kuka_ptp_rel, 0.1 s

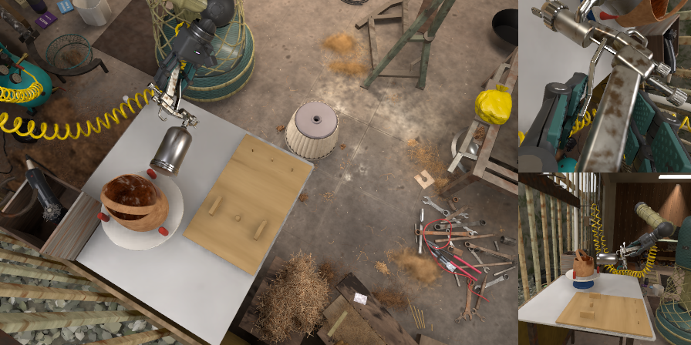R joints 116 5 63 92 77 100 59, 826 51 240, 48 -60 -64, 14 -66 73, 47. Torso joints 554. Base. Camera 1395 277 1054, -35 1 -94, 2 100 0

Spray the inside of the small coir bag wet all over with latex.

PTP_REL {A1 0.95, A2 2.51, A3 -0.41, A4 3.85, A5 -0.65, A6 -0.51, A7 0.50}
GRIP(30.2)
